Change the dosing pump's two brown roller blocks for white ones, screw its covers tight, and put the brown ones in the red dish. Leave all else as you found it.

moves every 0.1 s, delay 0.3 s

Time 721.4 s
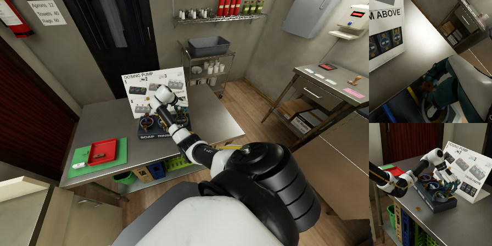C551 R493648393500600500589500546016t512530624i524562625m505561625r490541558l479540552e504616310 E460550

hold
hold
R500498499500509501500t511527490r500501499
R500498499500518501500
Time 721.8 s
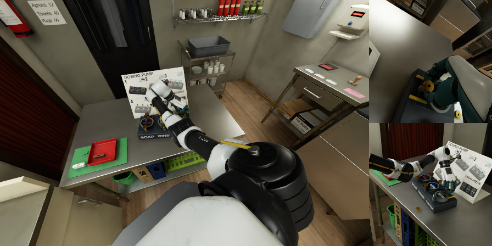C551 R493648393501600500600499497016t511530624i525561625m506562625r490542557l478541552e497603318 E460550

R500498500500522500500t512528489
R500498500501522500500
R500497499501518500500
hold
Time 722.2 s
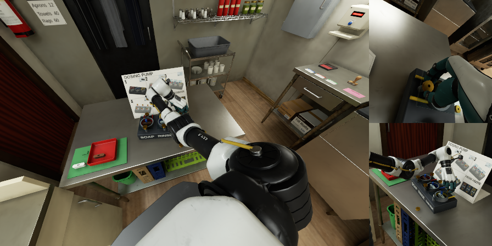C551 R493648393500600500599500485017t511530624i525561625m507562625r490543556l478542551e495598321 E460550

Rt514528489i496486495m499484493
hold
Rt515528489
Rt508515496i499493498m499492497
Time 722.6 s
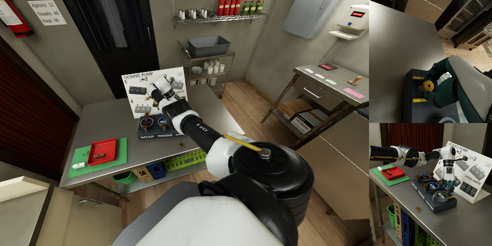C551 R493648393501600500593499463017t510530624i525561625m507563626r490543556l478542551e492586327 E460550

Rt499500500i501500500m499500500
R500498499500496501500t500498500i501502500m500502500
R500498499500488501500t500496500i500504500m500504500
R500498498500481500500t503493500i500507500m500507500r500499502l500499501
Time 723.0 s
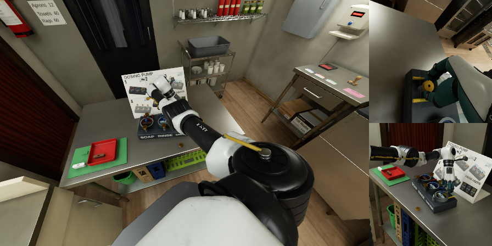C551 R493648393501600500593499463017t511530624i524562625m507563626r490543556l478542551e492586327 E460550

R500498497500478500500t504494500i499507500m500507499r500498506l501497503
R500499497500472500500t504497500i499504500m500504499r500499504l500499504
R500499497501470500500m500500499r500497504l500499503
R500498497501480499500m500499500r500499505l500501504
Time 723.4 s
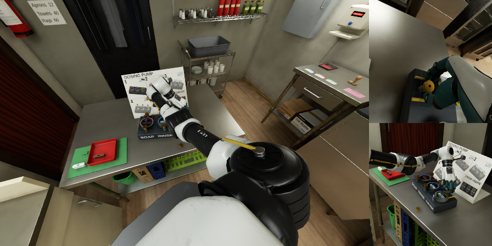C551 R493648393500600500598500481029t511525624i524568625m507569626r490542556l478541551e494595323 E460550

Rl501499505
R500498499500499500500t501500500l501499504
Rr500500502
hold
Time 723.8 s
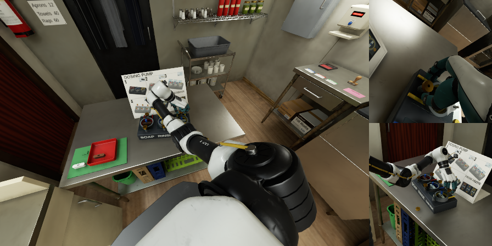C551 R493648393500600501599500514033t514523624i524570625m507571625r490540563l478540556e499608315 E460550

Rt500506500i500495500m500493500r500500501
Rt500510500m500489500
Ri500495500m500495500
Rt500500501i500495500m500498500
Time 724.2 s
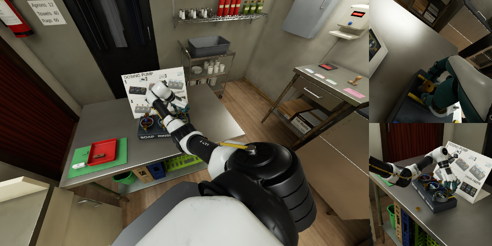C551 R493648393500600501599500514032t515523624i523570625m507571625r490540566l479539559e499608315 E460550

Rt500497500i500495500m499501500
R500499499t501507498i500497499m499494498
Rt502519494i499494497m499490496r500500497l500500498
Rt502522494i499492497m500489496l501500497
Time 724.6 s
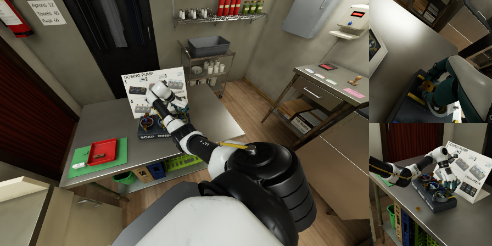C551 R493648393500600501599500514022t515528625i524564626m507565626r490540566l479539559e499608315 E460550

R500498499500503500500t502520494r500500497
R500498499500515500500r500500497l501501497
R500498499500527500500i498492497r500500497
R500498499500533500500m499489496l500500498
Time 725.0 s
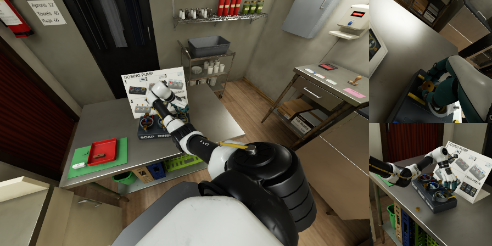C551 R493648393500600500599500514018t515530624i524563625m506563625r490540563l479539557e499608315 E460550

R500498498500525500500t506521493i498491497m499488495r500500497l500500498
Rt509524492i498490497m499486494l500500498
Rt511526490i498488496m499485493r500501497l500501498
Rl500501498
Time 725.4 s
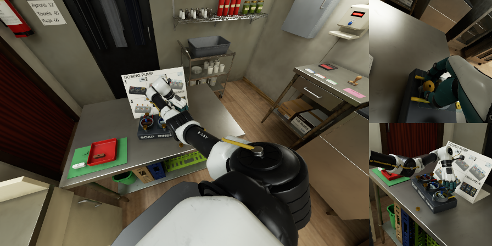C551 R493648393500600500597500478017t510531624i524562624m506564626r490540560l479540554e495597321 E460550

Rt512526490
Ri497488496r499501499l500501499
R500497498
R500497497
Rt513526490r500502499
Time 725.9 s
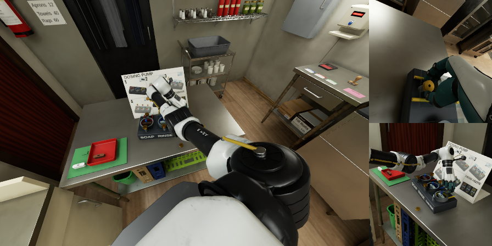C551 R493648393500600500596500473016t510531624i525562625m506563625r490541557l478541552e494593323 E460550

R500497497500501500500
hold
hold
Rt509517494i498491497m500490496
Rt502504499i499498499m500498499
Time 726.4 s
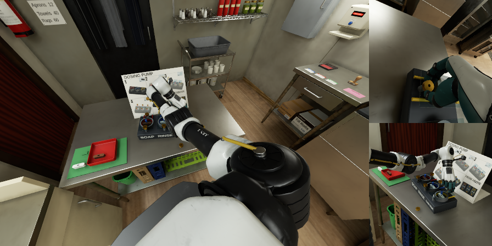C551 R493648392500600500596500473016t511531624i525562625m506563625r490543556l478542551e494594323 E460550

Rt500498500i500502500m500502500
R500496498500499500500t500497500i500504500m500504500
R500492498500490500500t501493500i500507500m500507500r500499501l500500501
R500489497500479500500t503487500i500512500m500511500r500498504
R501486493500471500500t503490500i499509500r500499503l501498505
R501484491500467500500t503495500m500505500r500499507l500499503
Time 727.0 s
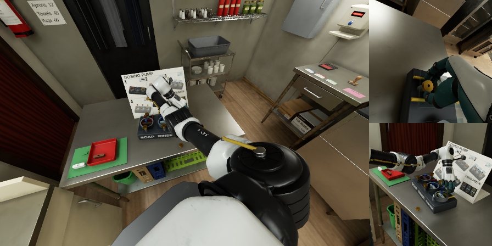C551 R493647393500600500597500475022t511528624i525565625m506566625r490543556l478542551e494594323 E460550

R500484487501465500500r500499505l501497504
R500487480501465500500r500499504l501498503
R500490471500465499500r500500502
R500492466500465499500r500500502l500500502
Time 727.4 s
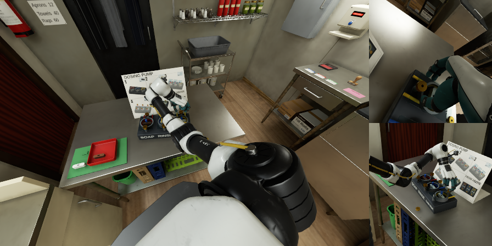C551 R493642391500600500599500517042t514518624i524575625m506575625r490541562l478540555e499608315 E460550

R500495458500463500500r500500502
R501497453500460500500
R501499448500456500500l500501501
R500501447500454499500
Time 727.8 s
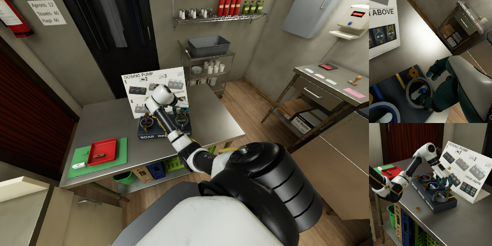C551 R493638379500600501578499563042t515518624i524575625m506575625r490540565l479538558e507623301 E460550

R500508449499452499500
R501516454499450500500
R501528464500448500500
R500536474500448500500
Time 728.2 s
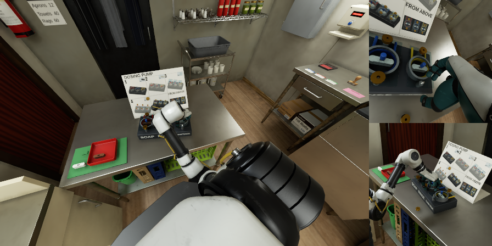C551 R493639359501600501526499597042t515518624i524576625m506575625r490540566l478539559e517634279 E460550

R499534484499452500500
R499528490499456501500
R499519495499464501500
R499512497499471500500
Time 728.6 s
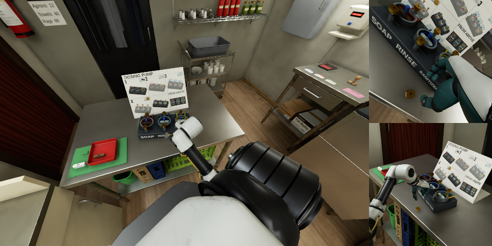C551 R493651345501600501455499589042t515518624i524576625m506575625r490540566l478539559e543636265 E460550

R498506499499479500500
R498503500500485500500
R499501501500492501500
hold
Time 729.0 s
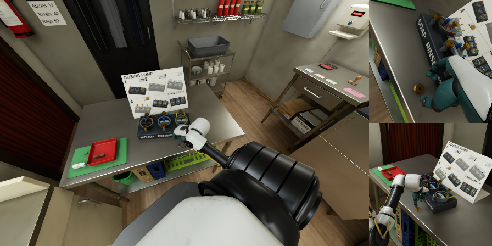C551 R493659342501600501418500558042t515518624i524576625m506575625r490540566l478539559e567627273 E460550

hold
hold
hold
hold
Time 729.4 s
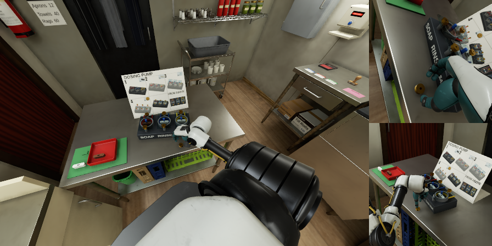C551 R493659343500600501413499549042t515518624i524576625m506575625r490540566l478539559e572623278 E460550

R498500500
R497501501
hold
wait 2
R499508500500500499500
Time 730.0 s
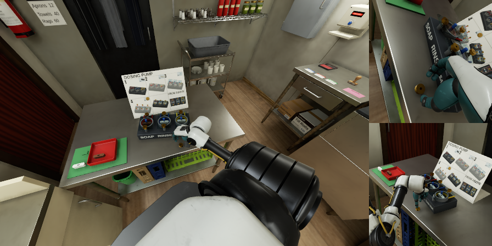C551 R493660343500600501413499549042t515518624i524576625m506575625r490540566l478539559e571624278 E460550

R499517500
R499520500
R499516500
R499513500
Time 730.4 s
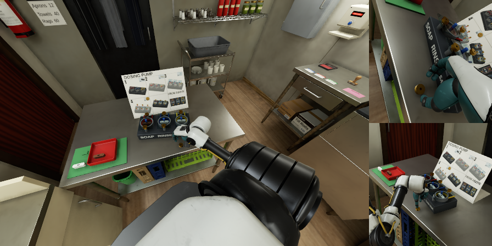C551 R493661343500600501413500549042t515518624i524576625m506575625r490540566l478539559e570625277 E460550

R499509500
R499505500
hold
hold
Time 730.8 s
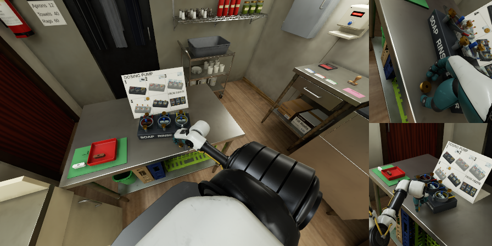C551 R493669343501600500413500549042t515518624i524576625m506575625r490540566l478539559e567627273 E460550

hold
Rt500511500i500489500m500488500
hold
Rt500511500i500489500m500488500
Rt500508500i500496500
